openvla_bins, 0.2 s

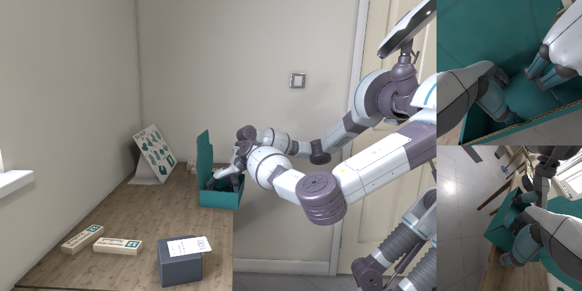R 62 175 1467, -34 90 28, -22 21 -95, 62, tips 21 17 154, 30 98 154, 6 99 155. L 23 222 1334, -2 95 33, 99 6 -13, 97, tips 22 -1 154, 30 -117 155, 6 -118 154. Base. Camera 1333, 1 -97 -24

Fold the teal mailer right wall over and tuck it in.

124 132 126 130 124 123 131 128 128 128 128 128 128 128 128 128 128 128 128 128 128 128 212 128 128 128 128 128 128 128 128 128 128 128 128
